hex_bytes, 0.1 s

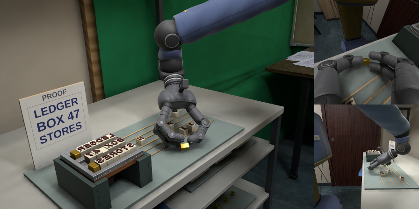R 54 389 699, 9 62 -78, -97 -12 -20, 13, tips 0 -19 159, 15 14 159, -15 18 160. Base. Camera 421, -2 37 93, 100 5 0

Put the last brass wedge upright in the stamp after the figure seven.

7F07FC7F9800800800FFF800800800800800800800800800800800800
